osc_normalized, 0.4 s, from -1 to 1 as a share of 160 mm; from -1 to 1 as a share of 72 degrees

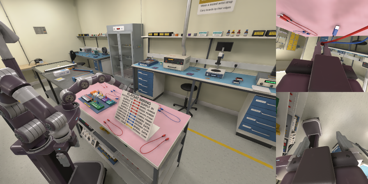R 310 -273 217, 0 0 -100, 0 -100 0, 94. L 637 513 95, 81 -10 -57, 5 99 -10, 12. Base. Camera 676 -645 773, -2 88 -47, 100 1 -3

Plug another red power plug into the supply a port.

[0.000, 0.000, 0.000, 0.000, 0.000, 0.000, -1.00, 0.046, -0.067, -0.248, 0.063, -0.003, -0.062, 0.99, 0.000, 0.000, 0.000]
